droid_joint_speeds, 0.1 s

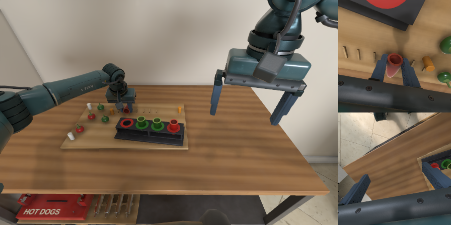R joints 114 27 -88 104 -66 97 -101, 387 -66 273, 0 0 -100, 0 100 0, 110. L joints 74 47 -79 72 -109 74 -141, 598 352 31, 24 7 -97, -24 97 1, 30. Torso joints 384. Base. Camera 111 21 481, 74 19 -65, 25 -97 0

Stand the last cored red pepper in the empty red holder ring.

[0.00, 0.00, 0.00, 0.01, 0.00, 0.00, 0.00, 0.00, 0.12, -0.03, 0.13, -0.18, 0.35, 0.28, -0.02, 0.75, 0.000, 0.000, 0.000, 0.00]
